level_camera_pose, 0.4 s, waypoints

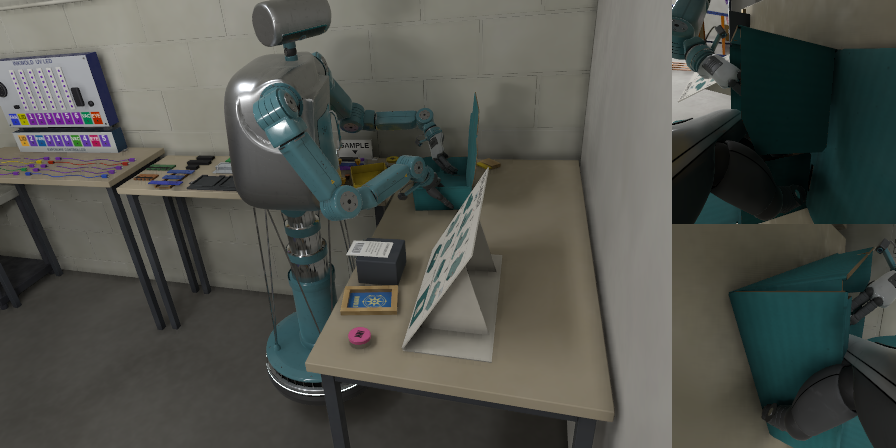R 282 791 1525, 64 74 -23, 17 16 97, 3, tips 18 36 124, 21 55 124, 5 54 123. L 340 779 1776, 62 75 -23, 33 2 95, 14, tips 15 -32 124, 21 -61 125, 4 -61 125. Base. Camera 811, -6 47 88, 99 12 0
R571698631564574477517516597003t500500500i500500500m500500500 L585695694562575477533502595014t500500500i500500500m500500500 B500500500

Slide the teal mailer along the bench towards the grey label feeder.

R572702629571566475518517597000t502535481i499481491m500493497 L585695694561575477533502595014
